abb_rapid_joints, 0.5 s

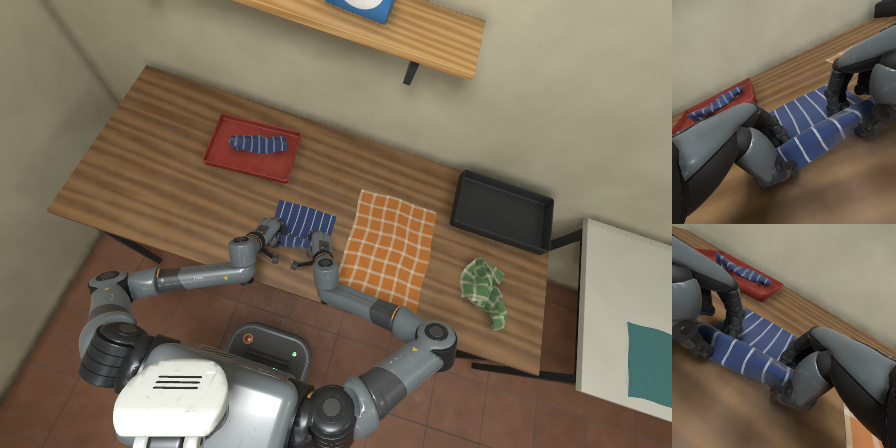R joints 61 59 -100 116 4 -46 113, 517 -48 20, 6 25 -97, 99 12 9, 23, tips 17 25 123, 25 66 125, 6 63 124, -13 42 58. L joints 18 44 -56 118 2 -63 81, 507 64 23, 8 -25 -97, -100 -6 -7, 28, tips 17 -26 123, 25 -67 124, 6 -73 124, -13 -42 58. Torso joints 705. Base. Camera 201 -104 1146, 35 0 -94, 30 -95 11
T_ROB_R: MoveAbsJ [60.5,58.8,-99.6,116.4,4.2,-45.8,112.9], vmax, fine, tool0;
T_ROB_R: g_MoveTo 23.1;
T_ROB_R: Set_thumb [16.9,24.9,123.3];
T_ROB_R: Set_index [25.2,66.0,124.7];
T_ROB_R: Set_middle [5.6,63.0,123.9];
T_ROB_R: Set_ring [-13.4,41.7,58.0];
T_ROB_L: MoveAbsJ [18.2,43.7,-56.0,118.4,2.1,-63.3,81.1], vmax, fine, tool0;
T_ROB_L: g_MoveTo 27.7;
T_ROB_L: Set_thumb [17.0,-25.7,122.9];
T_ROB_L: Set_index [25.3,-66.6,124.2];
T_ROB_L: Set_middle [5.6,-73.0,124.3];
T_ROB_L: Set_ring [-13.4,-41.7,58.4];
Set_torso [705.2];
Set_base [0.0,0.0,0.0];

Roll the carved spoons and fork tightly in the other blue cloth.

T_ROB_R: MoveAbsJ [61.0,58.9,-99.7,116.4,5.8,-45.2,112.4], vmax, fine, tool0;
T_ROB_R: g_MoveTo 8.2;
T_ROB_R: Set_thumb [16.9,30.2,122.3];
T_ROB_R: Set_index [25.3,61.5,123.8];
T_ROB_R: Set_middle [5.6,60.5,123.0];
T_ROB_R: Set_ring [-13.3,41.5,58.1];
T_ROB_L: MoveAbsJ [18.5,43.9,-55.8,118.2,3.6,-62.7,80.5], vmax, fine, tool0;
T_ROB_L: g_MoveTo 12.8;
T_ROB_L: Set_thumb [17.0,-29.7,122.5];
T_ROB_L: Set_index [25.3,-65.5,124.1];
T_ROB_L: Set_middle [5.6,-68.8,123.4];
T_ROB_L: Set_ring [-13.4,-40.7,61.5];
Set_base [0.2,0.0,0.0];
